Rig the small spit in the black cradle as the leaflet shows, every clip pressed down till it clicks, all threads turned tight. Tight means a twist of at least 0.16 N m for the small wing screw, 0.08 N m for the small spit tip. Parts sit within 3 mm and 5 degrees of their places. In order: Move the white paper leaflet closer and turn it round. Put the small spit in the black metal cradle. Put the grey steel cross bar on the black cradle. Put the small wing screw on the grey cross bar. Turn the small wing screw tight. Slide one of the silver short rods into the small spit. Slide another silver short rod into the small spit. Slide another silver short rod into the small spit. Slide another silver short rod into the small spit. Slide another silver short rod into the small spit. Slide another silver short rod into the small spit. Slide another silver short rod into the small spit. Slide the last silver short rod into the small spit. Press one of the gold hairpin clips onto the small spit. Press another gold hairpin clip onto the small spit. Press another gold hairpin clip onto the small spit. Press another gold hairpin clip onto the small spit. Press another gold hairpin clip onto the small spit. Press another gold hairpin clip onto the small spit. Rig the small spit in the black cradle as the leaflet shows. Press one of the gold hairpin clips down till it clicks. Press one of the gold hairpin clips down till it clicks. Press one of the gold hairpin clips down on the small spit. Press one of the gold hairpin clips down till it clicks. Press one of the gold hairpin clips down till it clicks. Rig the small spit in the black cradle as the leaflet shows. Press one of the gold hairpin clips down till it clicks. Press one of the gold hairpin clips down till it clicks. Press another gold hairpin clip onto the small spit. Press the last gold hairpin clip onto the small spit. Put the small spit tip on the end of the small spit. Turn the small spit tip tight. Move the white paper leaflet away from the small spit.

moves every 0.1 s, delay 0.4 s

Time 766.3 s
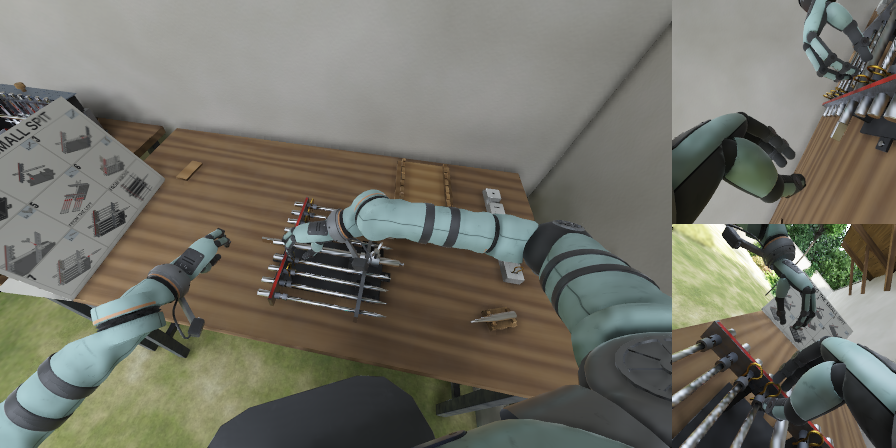C551 R483625327469595504406468510018t512524604i517555606m503556606e589586305 L443619324500579562456556429018t512476604i517446605m503445605e391606221

hold
hold
Rm501499501
hold
R501501499
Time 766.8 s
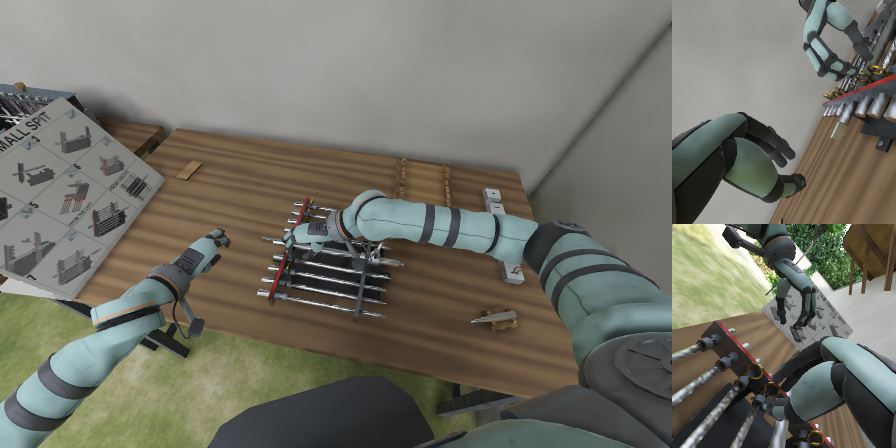C551 R483625327469595504406468510018t512524604i517555606m503554604e589586305 L443619324500579562456556429018t512476604i517446605m503445605e391606221

R501503499m500500501
R501504500
R501506499
R501507499m500500501
R501508499
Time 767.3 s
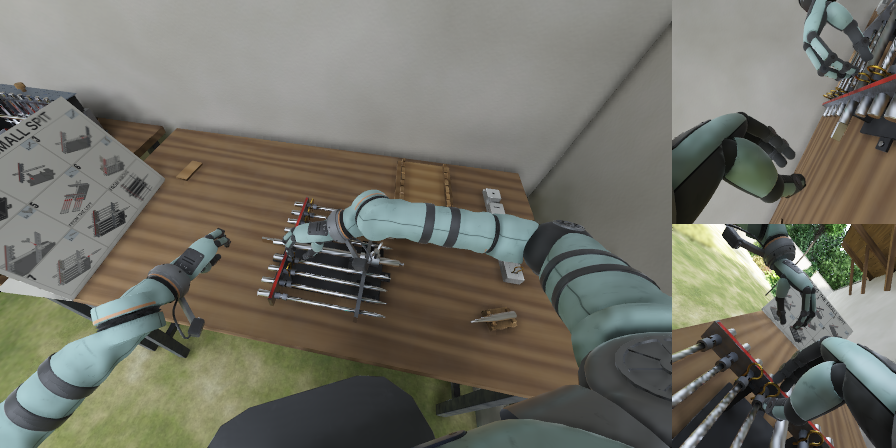C551 R483625327469595504406468510017t512524604i517555606m504554605e589586305 L443619324500579562456556429018t512476604i517446605m503445605e391606221

R501508499m500500502
hold
R501505499
R501501499
R501497499
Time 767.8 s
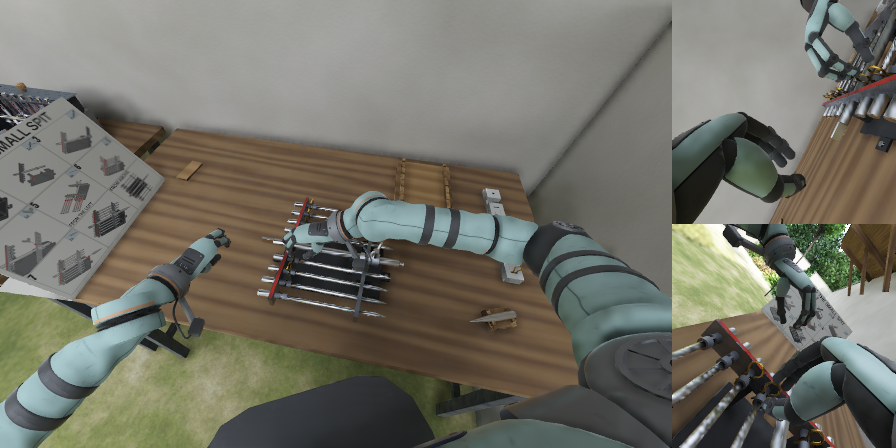C551 R483626328468595504406468510018t512524604i517555606m504555604e589587305 L443619324500578562456556429018t512476604i517446605m503445605e391606221

R500494499m500499502
R500493499
Rm500500499
hold
hold
R500498499
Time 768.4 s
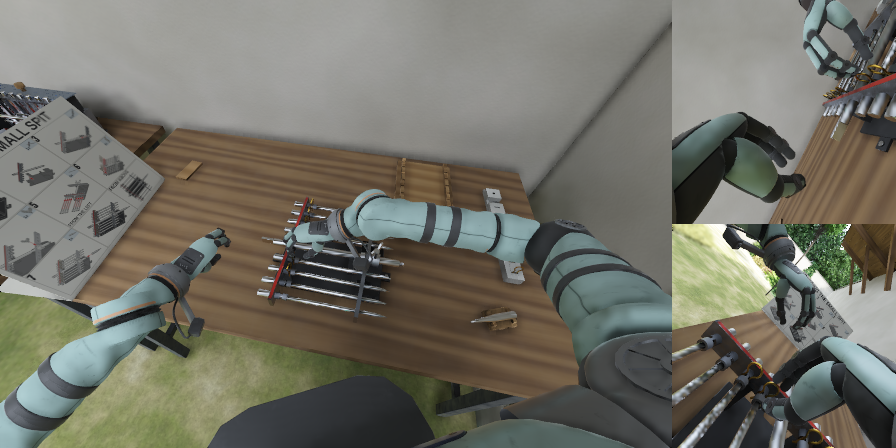C552 R483625327469595503406469510018t512524604i517555606m504555607e589586305 L443619324500579562456555429018t512476604i517446605m503445605e391606221

R500496499
R500494497500501500500
R499493491500505499500
R497493486500510499500
R496495482500513500500
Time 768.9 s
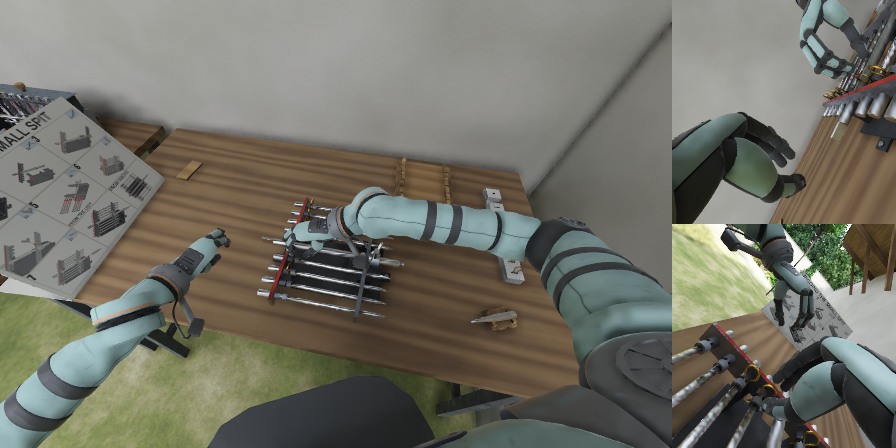C552 R483624327469595503405469510018t512524604i517555606m504555606e589585306 L443619324500579562456556429018t512476604i517446605m503445605e391606221

R496499482500514500500
R497502488500510500500
R499505494500505501500
R500505498
R500504499
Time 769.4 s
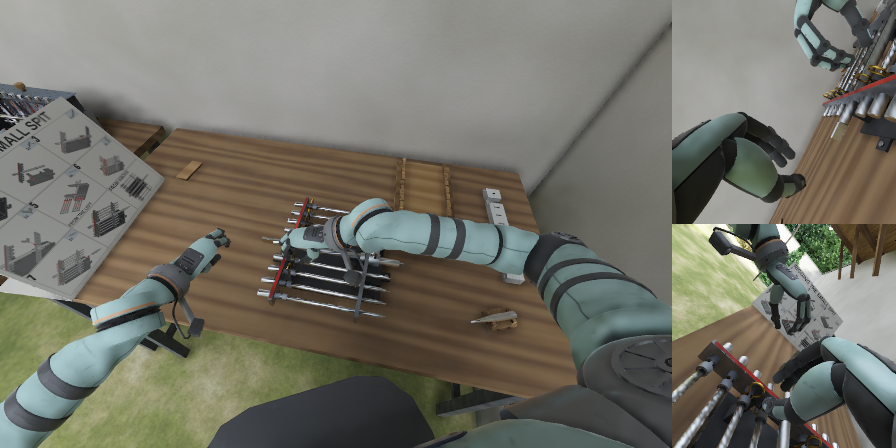C551 R482621321471595508408470525018t512524604i517555606m504555606e589590303 L443619324500579562456556429018t512476604i517446605m503445605e391606221

hold
hold
hold
R501500499
R500501499
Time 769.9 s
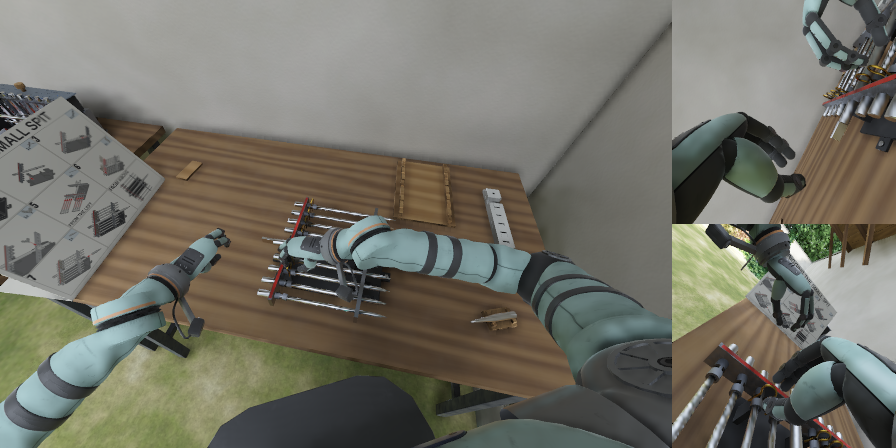C552 R481624319471595510410469532018t512524604i517555606m504555606e587597298 L443619324500579562456555429018t512476604i517446605m503445605e391606221

R500501499
R501502499
R501501499500499500500
R501500500500496500500
R501500500500494499500
R501499500500493499500
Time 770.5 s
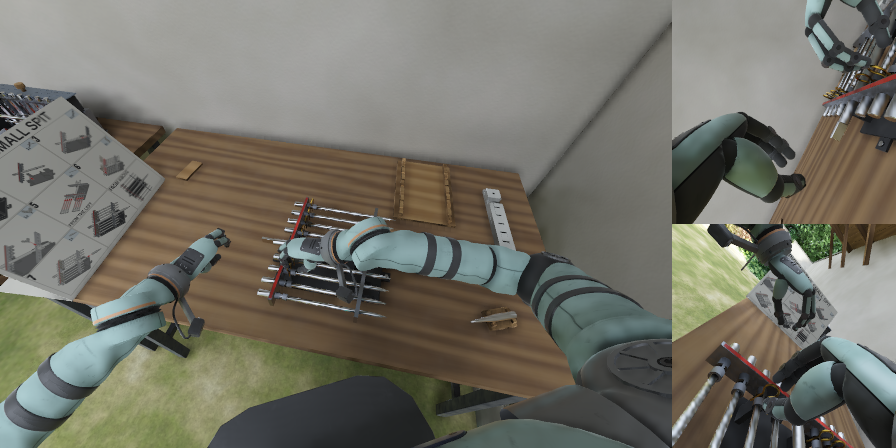C551 R481625319471595510410469531018t512524604i517555606m504555606e587597298 L443619324500579562456556429018t512476604i517446605m503445605e391606221

R501499500500492500500
R501499501500492500500
R501499501500493500500
R501499500500495500500
hold
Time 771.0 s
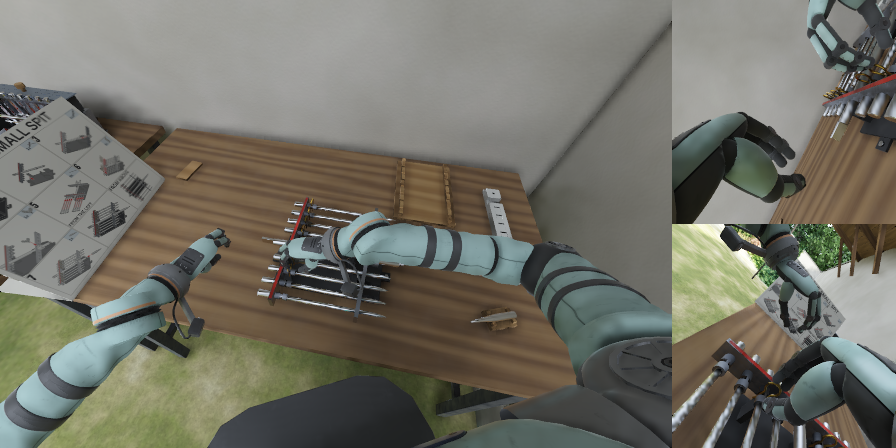C551 R481626319471595507407470522018t512524604i517555606m504555605e588594300 L443619324500579562456556429018t512476604i517446605m503445605e391606221

R500499499500499500500
Rm500500499
hold
hold
hold
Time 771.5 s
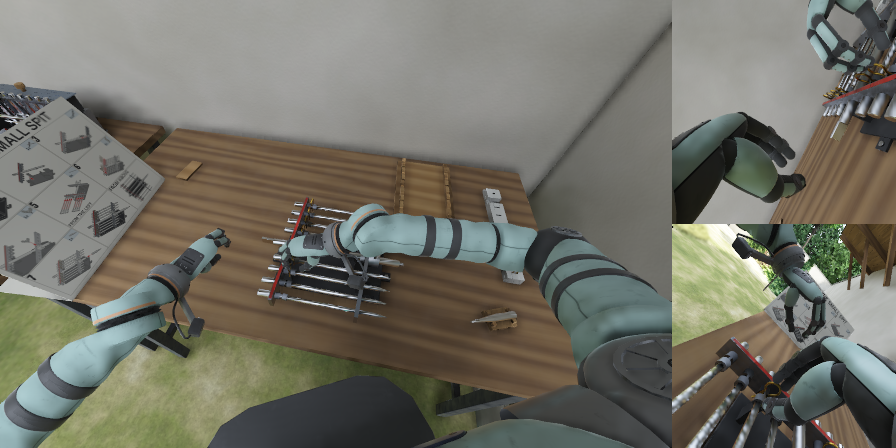C551 R482626320470595505406470514018t512524604i517555606m504555605e589588304 L443619324500579562456556429018t512476604i517446605m503445605e391606221

hold
R501497498500503500500i501500499m500500501
R501496497500506500500
R501497498500507500500
R500498498500505500500
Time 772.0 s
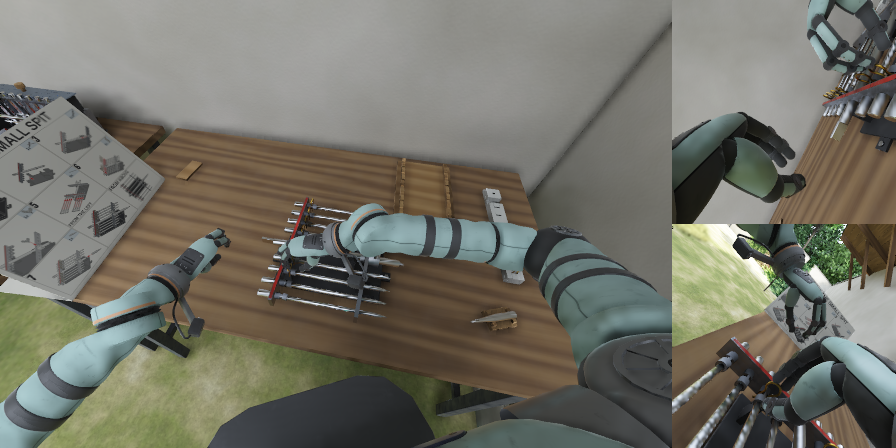C551 R481626320470595504406470514018t512524604i517555606m504555605e589588304 L443619324500579562456556429018t512476604i517446605m503445605e391606221

hold
R500500500
R501501500500497500500
R501500500500495500500
R501500501500494500500
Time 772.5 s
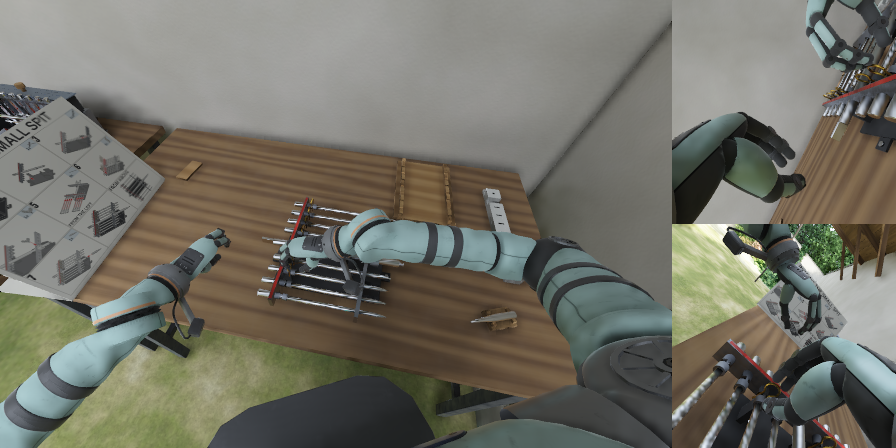C551 R482625319471595507407470522018t512524604i518555605m504555605e589592301 L443619324500579562456556429018t512476604i517446605m503445605e391606221

R500500501500495500500
R500500500500497500500
hold
hold
R500500499500502500500
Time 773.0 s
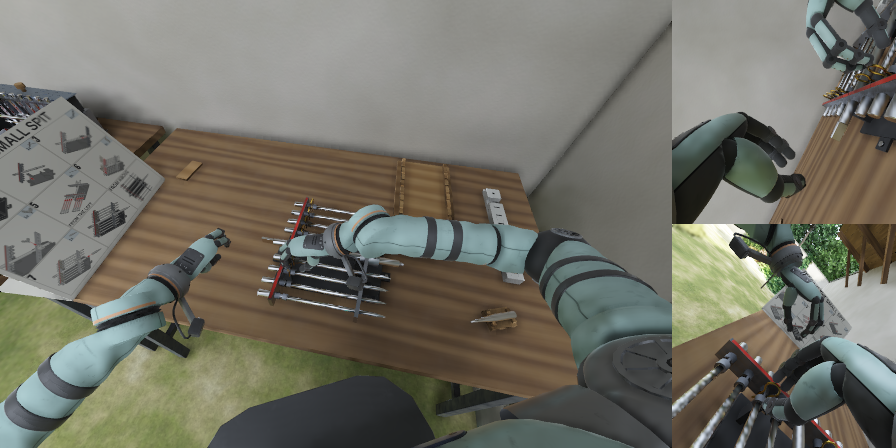C551 R482625320470595505406470515018t512524604i518555605m504555605e589589303 L443619324500579562456556429018t512476604i517446605m503445605e391606221

R500500499500504500500
R500502499500503500500
R500504499
R500504499
R500505499
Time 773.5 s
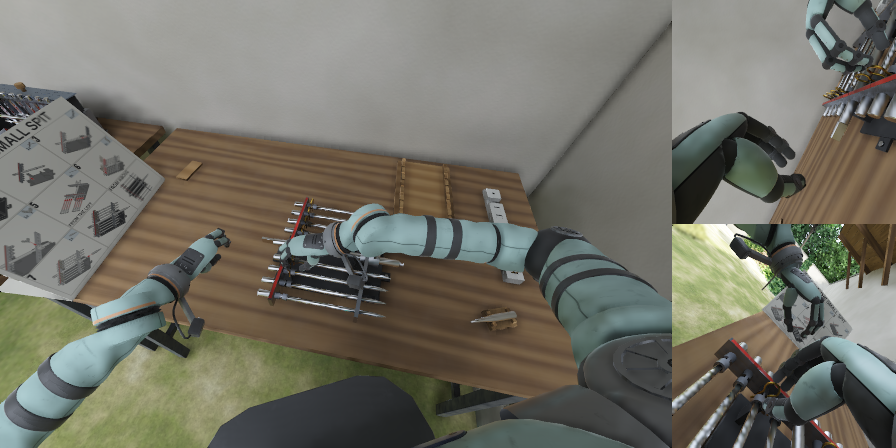C551 R481625320470595505406469516018t512524604i518555605m504555605e589588304 L443619324500579562456556429018t512476604i517446605m503445605e391606221

Rm499500501
hold
R501501500
R501497500m500500502
R500493500
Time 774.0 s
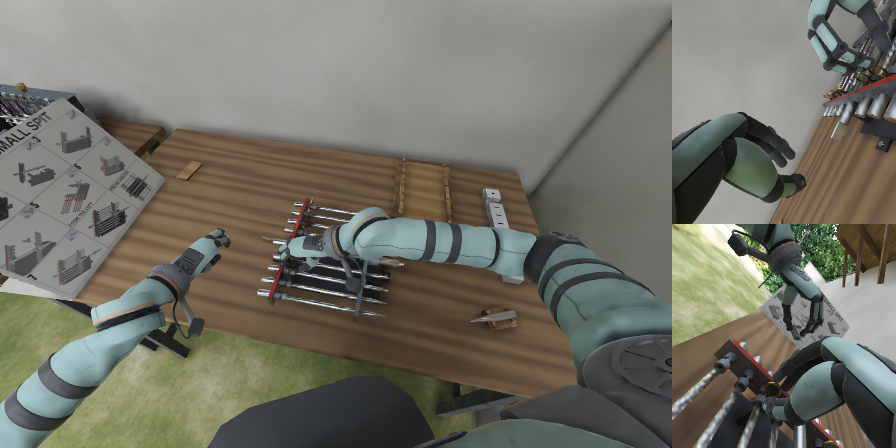C551 R481626320469595506407468517018t512524604i518555605m504555604e589590303 L443619324500578562456556429018t512476604i517446605m503445605e391606221

R500491499
R500493498
Rm500500499
R501498499
hold
Rt500502500i499499500m500498500
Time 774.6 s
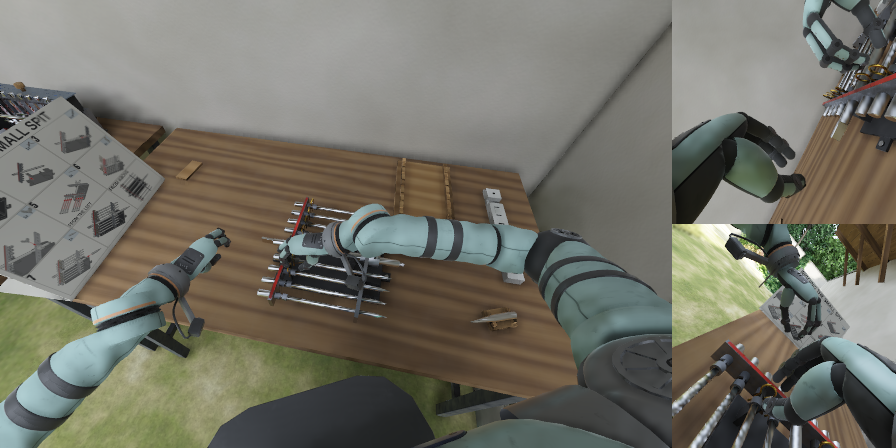C552 R481624319470595505406469517018t512524604i518555605m503555606e589589303 L443619324500579562456555429018t512476604i517446605m503445605e391606220

R500496500t501503499i499500500m500499500 L503498500499503501500
R500493503500501499500t501513496i499493498m500496498 L506498501498506502500
R501491512499502496500t500501500i500498500m500499500 L509497503497509504500
R501490522498503493500t501507498i500496499m500497499 L512497504496513506500
R501492531498504490500t501514495i500492498m500495499 L514497504494516506500
